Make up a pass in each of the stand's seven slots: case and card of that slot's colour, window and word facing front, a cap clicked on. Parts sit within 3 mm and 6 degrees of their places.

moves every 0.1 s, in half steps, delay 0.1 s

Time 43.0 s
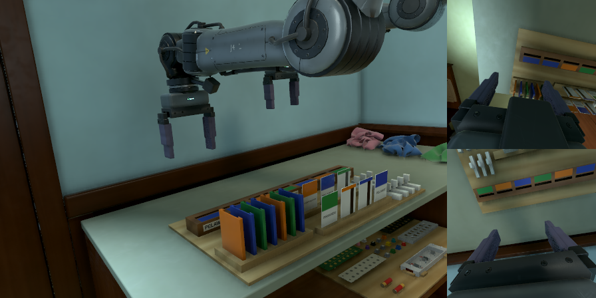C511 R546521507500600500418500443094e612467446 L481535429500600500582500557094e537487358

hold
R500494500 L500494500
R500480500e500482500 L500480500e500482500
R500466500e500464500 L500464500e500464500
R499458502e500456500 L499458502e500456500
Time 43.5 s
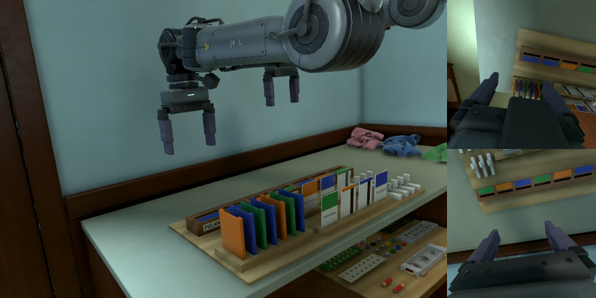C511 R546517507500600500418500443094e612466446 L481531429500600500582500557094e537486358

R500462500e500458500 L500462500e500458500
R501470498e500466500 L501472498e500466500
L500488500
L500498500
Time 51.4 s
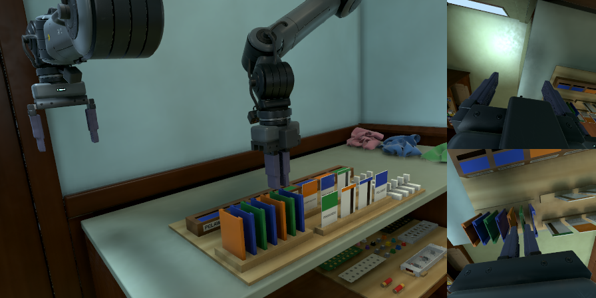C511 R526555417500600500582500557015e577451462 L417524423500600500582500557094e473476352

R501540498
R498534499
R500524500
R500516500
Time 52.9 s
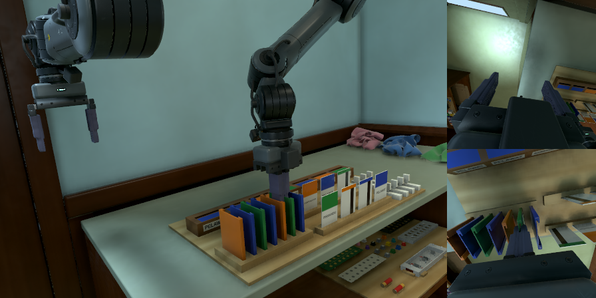C511 R526565417500600500582500557002e576455458 L417524423500600500582500557094e473476352

R499474502
R496448505e499478520
R492418509e498466530
R480414530500508500500e495462530
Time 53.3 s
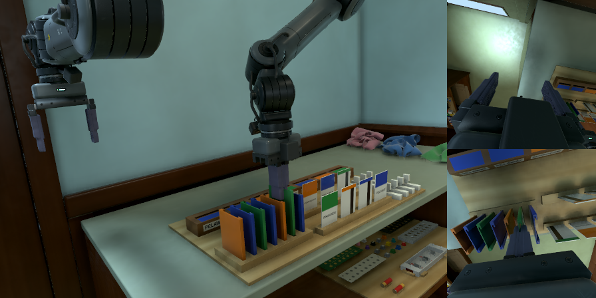C511 R526559417500600500582500557002e576453461 L417524423500600500582500557094e473476352

R460434560500520500500
R456462586500530500500
R476484603500540497500
R509498610500546497500
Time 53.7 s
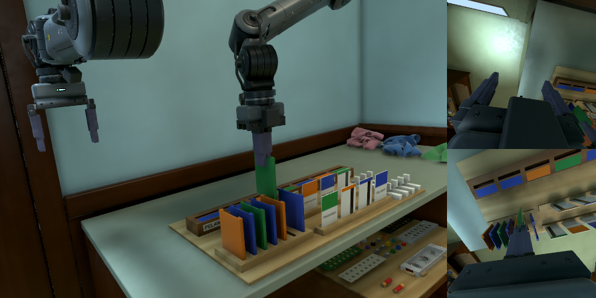C511 R519544430499600500589501545002e576445467 L417524423500600500582500557094e473477352

R543504607500546500500
R569506601502546501500
R584508592502548501500
R588508588500548500500
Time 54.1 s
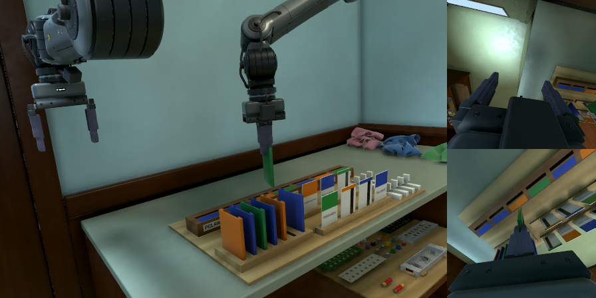C511 R527544453500600500599500511002e590441471 L417524423500600500582500557094e473477352

R589508586500546500500
R589506586502548501500e577474502
R591508585500548500500
R589508586500546500500
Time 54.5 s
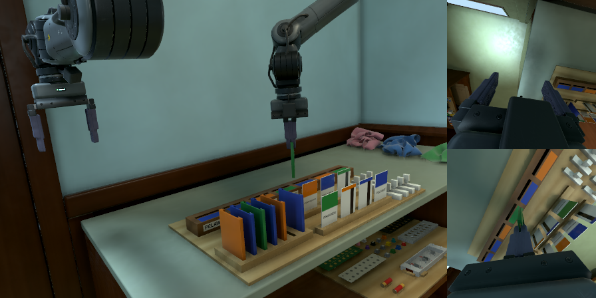C511 R546546473500600501597500474002e609436473 L417524423500600500582500557094e473477352

R589508586500546500500
R589508586500548500500
R589508586500548500500
R585510582502544501500
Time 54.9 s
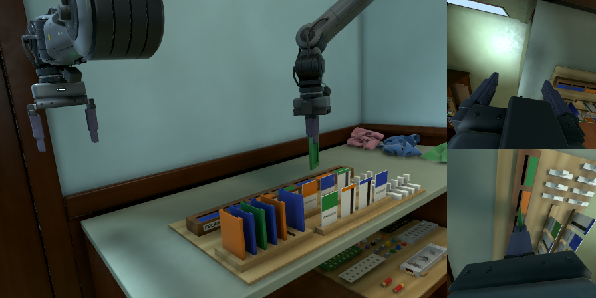C511 R566548492500600500581500441002e621432471 L417524423500600500582500557094e473477352

R579512577502542501500
R565516560500532500500
R542520541500516500500
R519520521
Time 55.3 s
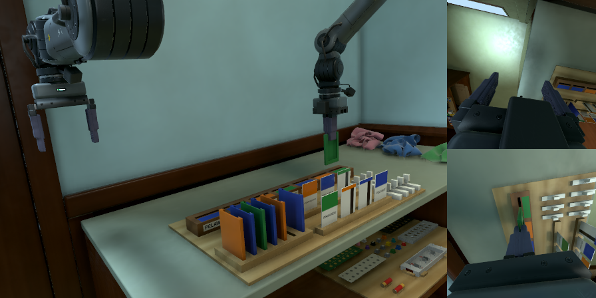C511 R584551509500600500559500419002e624433470 L417524423500600500582500557094e473477352

R506518508
R503514503501500498500
R500510500
R498506499
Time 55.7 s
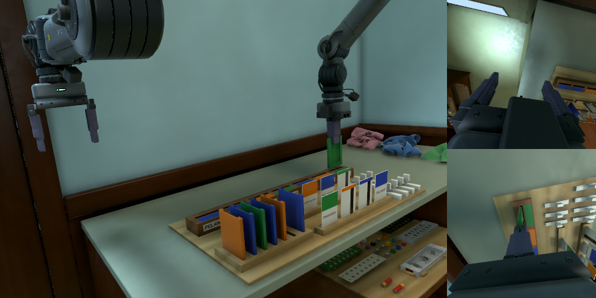C511 R587555512500600500557500418002e621435469 L417524423500600500582500557094e473477352

hold
hold
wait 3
R502502501
R503504500
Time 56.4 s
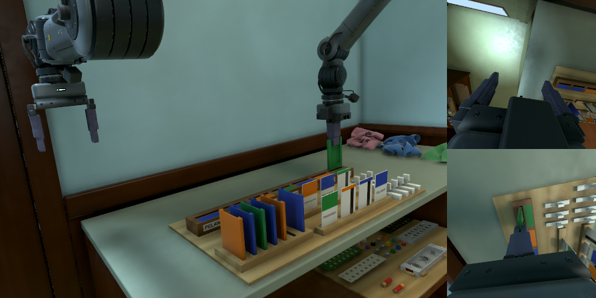C511 R586556512500600500557500418002e621435469 L417524423500600500582500557094e473477352

R501510498
R501516498
R500522500
R500524500
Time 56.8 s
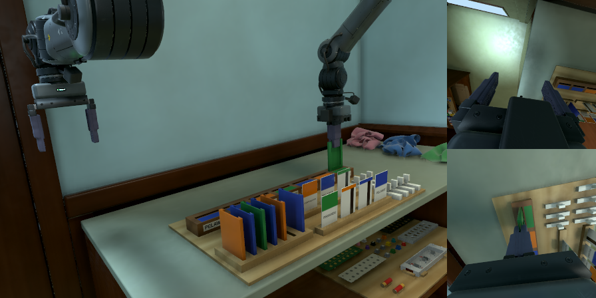C511 R587558511500600500557500418002e620437469 L417524423500600500582500557094e473477352

R500520500
R500514500
R500508500
hold
